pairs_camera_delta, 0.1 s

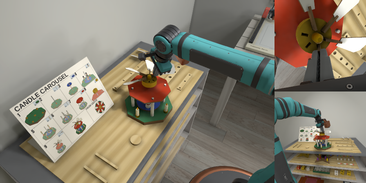R 84 -85 950, -12 45 88, -39 -84 38, 3. Base. Camera 834, 0 -72 -70

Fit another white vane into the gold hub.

position x=+1 y=+4 z=+0 grip=-3 | base forward=+0 left=+0 turn_left=+0.0
